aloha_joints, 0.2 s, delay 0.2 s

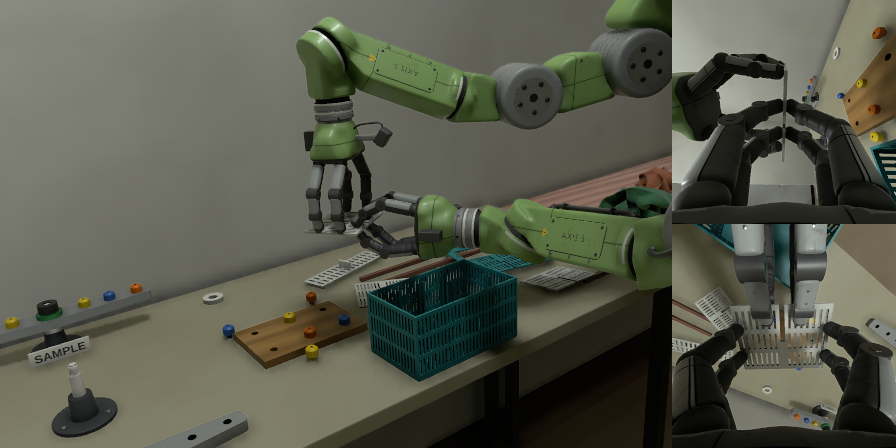R joints -29 15 52 47 116 152 55, 519 50 225, 0 0 -100, 0 100 0, 88, tips 18 -53 147, 18 52 147, -18 52 147, -18 -55 146. L joints -44 -45 45 82 68 53 -92, 484 50 211, 100 0 0, 0 0 -100, 0, tips 18 7 146, 18 -7 146, -18 -7 146, -18 7 146. Torso joints 814. Base. Camera 125 874 488, 43 -86 -29, -90 -42 -9
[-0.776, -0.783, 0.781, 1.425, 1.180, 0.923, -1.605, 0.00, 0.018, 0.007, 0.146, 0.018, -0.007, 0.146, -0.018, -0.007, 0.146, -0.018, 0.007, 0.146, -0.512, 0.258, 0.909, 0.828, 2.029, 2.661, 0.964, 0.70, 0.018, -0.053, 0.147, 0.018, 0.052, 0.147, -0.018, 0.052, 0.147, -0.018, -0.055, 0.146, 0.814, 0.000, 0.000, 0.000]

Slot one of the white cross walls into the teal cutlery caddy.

[-0.769, -0.780, 0.780, 1.422, 1.183, 0.916, -1.602, 0.00, 0.018, -0.008, 0.139, 0.018, 0.013, 0.135, -0.018, 0.014, 0.134, -0.018, -0.015, 0.135, -0.512, 0.273, 0.890, 0.828, 2.037, 2.651, 0.976, 0.58, 0.018, -0.045, 0.148, 0.018, 0.037, 0.147, -0.018, 0.037, 0.147, -0.018, -0.035, 0.146, 0.814, -0.059, -0.046, 0.043]
